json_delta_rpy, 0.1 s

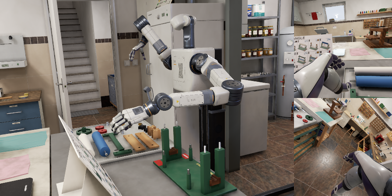R 193 -596 379, 0 0 -100, 100 0 0, 96, tips 15 -12 123, 21 106 124, 4 106 125, -13 107 122, -28 104 102. L 650 419 151, 45 -48 -75, -89 -33 -33, 57, tips 15 -11 124, 21 -83 126, 4 -83 126, -12 -84 121, -27 -85 109. Base. Camera 914 1488 501, -34 -92 -20, -93 36 -6

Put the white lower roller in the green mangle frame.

{"left": {"position": {"x": 9.8, "y": -14.9, "z": -12.9}, "rotation": {"roll": 0.5, "pitch": 3.0, "yaw": -0.8}}}
